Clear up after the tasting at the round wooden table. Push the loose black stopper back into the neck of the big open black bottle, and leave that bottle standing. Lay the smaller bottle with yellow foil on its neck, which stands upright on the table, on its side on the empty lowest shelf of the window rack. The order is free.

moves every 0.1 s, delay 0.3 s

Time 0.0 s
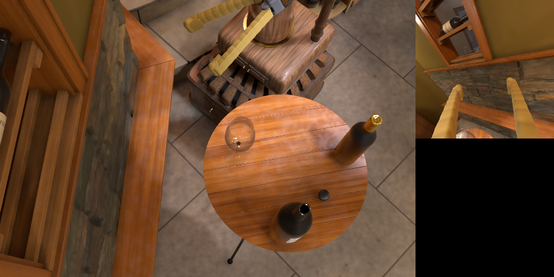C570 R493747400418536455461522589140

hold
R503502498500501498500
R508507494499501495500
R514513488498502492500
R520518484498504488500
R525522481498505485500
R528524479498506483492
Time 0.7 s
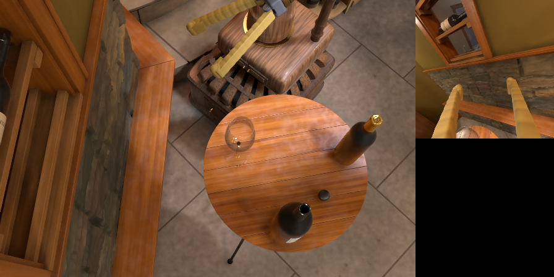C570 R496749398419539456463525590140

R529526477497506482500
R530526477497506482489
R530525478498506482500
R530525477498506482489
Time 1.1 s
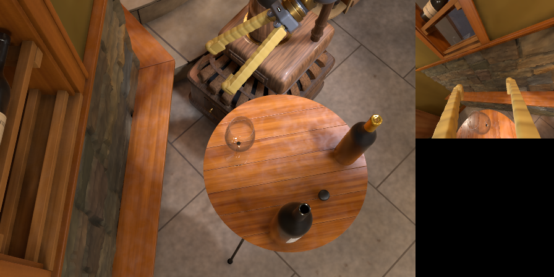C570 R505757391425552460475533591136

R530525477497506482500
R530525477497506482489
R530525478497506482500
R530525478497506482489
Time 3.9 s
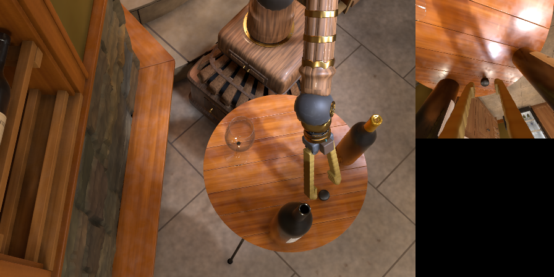C570 R586832334524589461585500553064

hold
R503507497500500499495
R505514494500500499489
R506520492
R506521491500500500484
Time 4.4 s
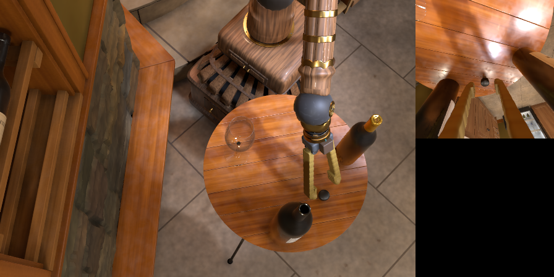C570 R586832334524589461585500553064

R505519491
R505515493
R503508496
hold
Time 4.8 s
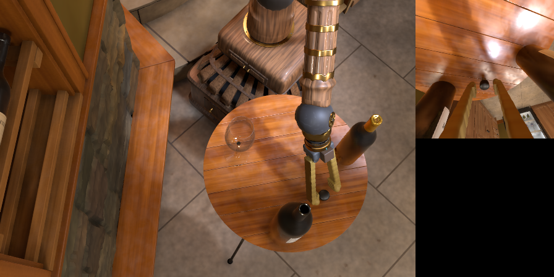C570 R588839331525589461585500553055

hold
R500499501500501500475
hold
R500500500
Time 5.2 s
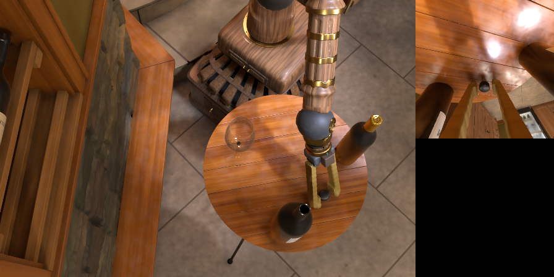C570 R589843329525589461585500553048

hold
hold
hold
hold
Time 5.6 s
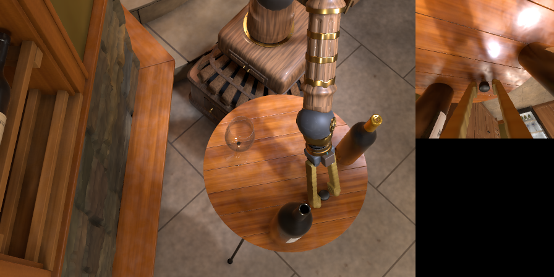C570 R589843329524589461585500552047

hold
hold
hold
hold
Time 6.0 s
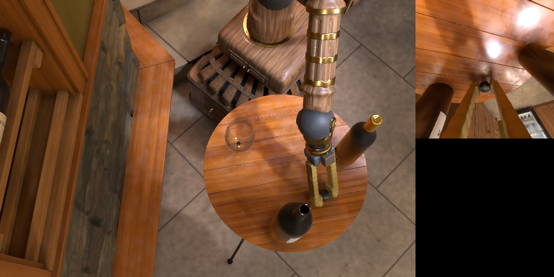C570 R589843329524589461585500552033

hold
R498492503
R496482506
R495470505499499499500
R494461503
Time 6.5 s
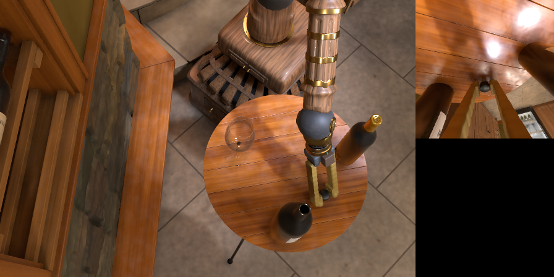C570 R589843329524589461585500552032

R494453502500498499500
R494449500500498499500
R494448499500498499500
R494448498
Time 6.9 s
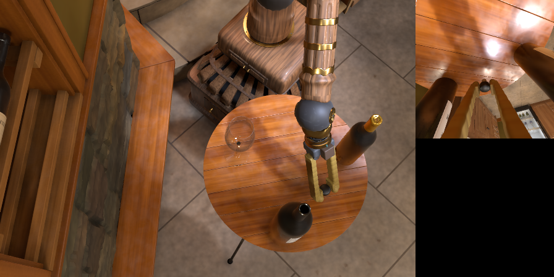C570 R587832331526588460585499553032

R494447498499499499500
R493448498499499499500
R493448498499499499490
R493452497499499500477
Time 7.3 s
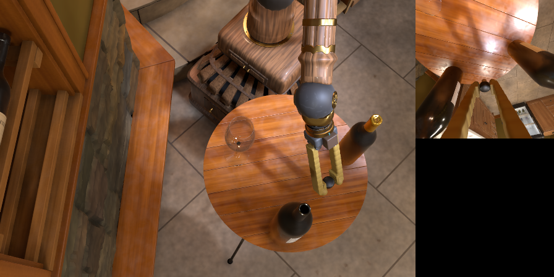C570 R585809331528588460583499555032

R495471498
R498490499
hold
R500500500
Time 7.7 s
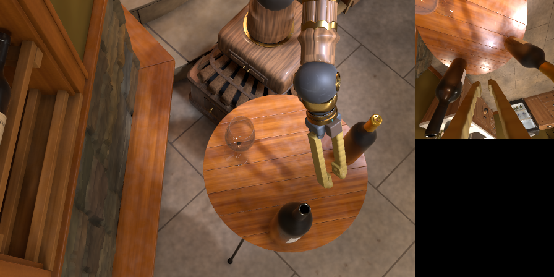C570 R582788330529587460583499556023

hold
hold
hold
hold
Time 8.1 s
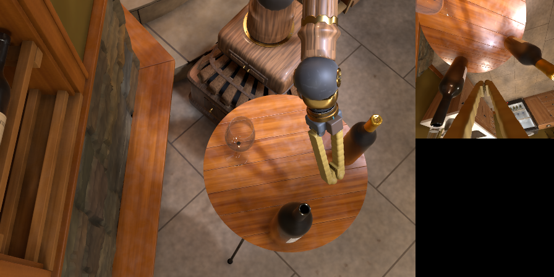C570 R581785329529587460582499557000

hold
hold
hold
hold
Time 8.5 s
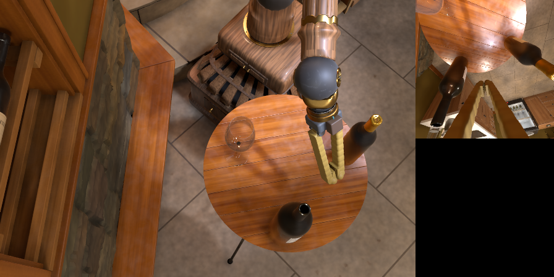C570 R581785330529587460582499557000

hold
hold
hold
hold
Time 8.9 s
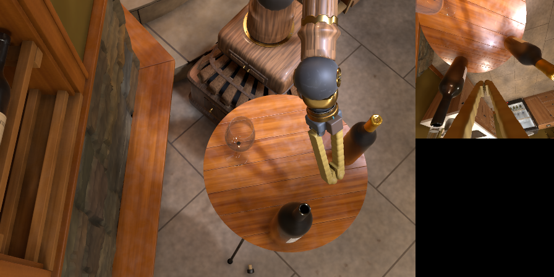C570 R581785330529587460582499557000

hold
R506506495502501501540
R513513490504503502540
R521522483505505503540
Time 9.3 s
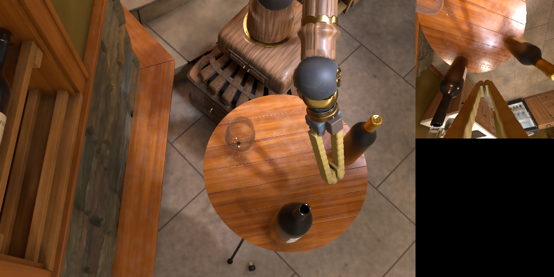C570 R581785330529587460582499557000

R526528478506506505540
R530533475507506506540
R532534473506507506540
R533534473505508506540
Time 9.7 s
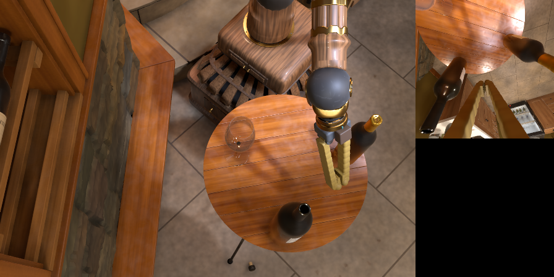C570 R586790325525589463585499553000

R533534474504508506540
R532535475503508506533
R532536476502508507500
R531537477502509507500
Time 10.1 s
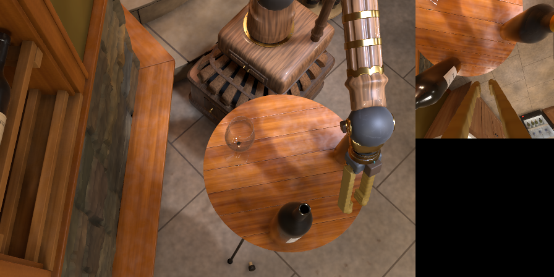C570 R598803316514594469589502545026

R530538478502510507500
R529540479501510508500
R528542481501510508500
R526544483500510509500
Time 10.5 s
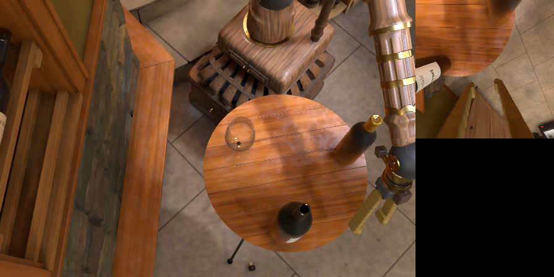C570 R613820304498597474594511532064

R523546486499511509500
R521548489499511509500
R518549491499511509500
R516550493498511510500
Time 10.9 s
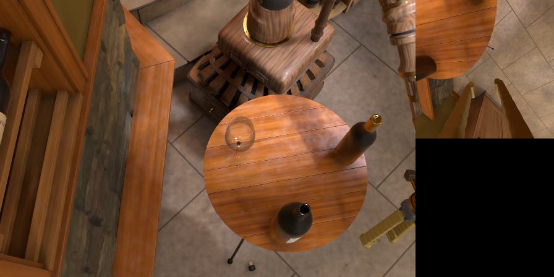C570 R624836296484596478596520520064

R513552496497512511500
R511553499497511511500
R508553501496511510500
R506552503496511510500
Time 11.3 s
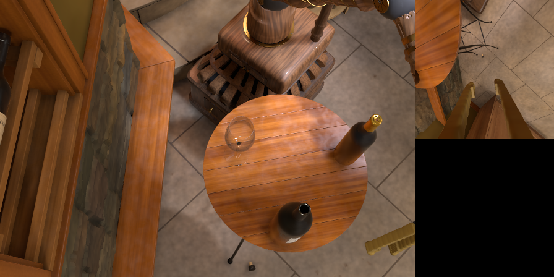C570 R633860292465592482593536501064

R504553505495510511500
R504553506495510512500
R503553506494510511500
R502554507493509511500
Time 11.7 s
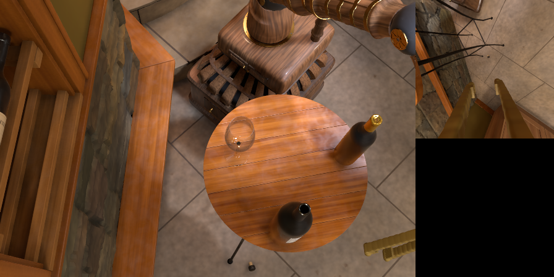C570 R637882292448584485585549484064

R502553507492509511500
R503553508492509511500
R504553507491508511500
R503553507491508511500
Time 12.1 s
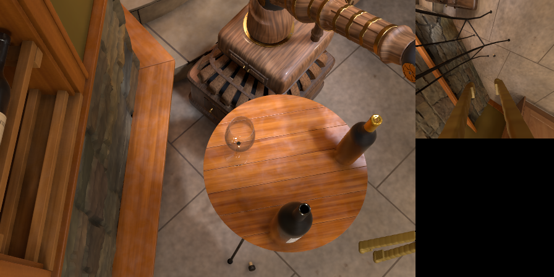C570 R638906294433573487573560467064

R503552508490507511500
R503552509489507511500
R501553510489506510500
R498553511489506510500
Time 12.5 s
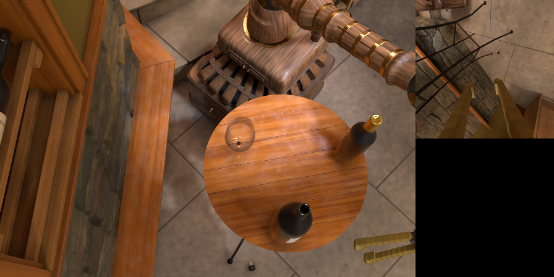C570 R640929297421560489557566450064

R497551512489505510500
R495549513489505509500
R493544512490504508500
R493533510492502507500
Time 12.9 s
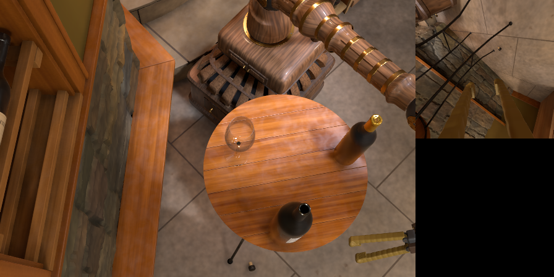C570 R640951301412545489541564435064

R495521507495501505500
R498510503
R499503501499500500500
hold
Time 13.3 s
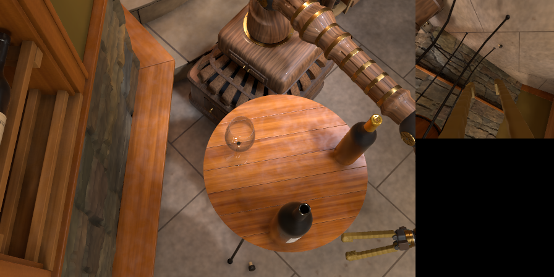C570 R638969306406534490529559425064

hold
R498504499503499501500
R496509499506498502500
R492516499510497502500
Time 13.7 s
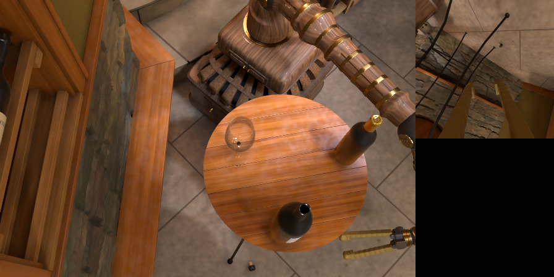C570 R637973307405531490527557422064

R490520498513496503500
R489524497516495504500
R488526497517495504500
R487527496517494504500
